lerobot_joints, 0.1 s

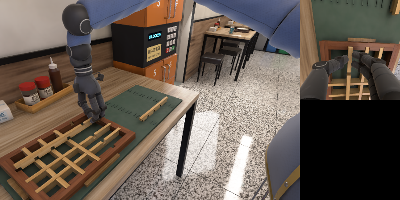R joints 112 22 -119 97 -68 22 -8, 779 -71 70, -8 2 -100, -98 16 8, 6, tips 0 -15 176, 15 13 178, -15 13 177. Torso joints 546. Base. Camera 344 367 489, 34 -79 -50, -91 -42 4
{"j1.pos": 111.6, "j2.pos": 22.1, "j3.pos": -118.8, "j4.pos": 96.6, "j5.pos": -68.0, "j6.pos": 22.0, "j7.pos": -7.8, "grip.pos": 4, "thumb_x.pos": 0.0, "thumb_y.pos": -14.9, "thumb_z.pos": 175.7, "index_x.pos": 15.2, "index_y.pos": 13.0, "index_z.pos": 177.6, "middle_x.pos": -15.2, "middle_y.pos": 13.4, "middle_z.pos": 177.4, "t1.pos": 545.6, "forward.pos": 0.0, "left.pos": 0.0, "turn_left.pos": 0.0}

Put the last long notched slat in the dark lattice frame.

{"j1.pos": 111.7, "j2.pos": 20.8, "j3.pos": -119.3, "j4.pos": 96.0, "j5.pos": -69.2, "j6.pos": 22.1, "j7.pos": -7.6, "grip.pos": 0, "thumb_x.pos": 0.0, "thumb_y.pos": 11.5, "thumb_z.pos": 162.1, "index_x.pos": 15.2, "index_y.pos": -8.1, "index_z.pos": 167.5, "middle_x.pos": -15.2, "middle_y.pos": -6.8, "middle_z.pos": 168.1, "t1.pos": 545.6, "forward.pos": 0.0, "left.pos": 0.0, "turn_left.pos": 0.0}
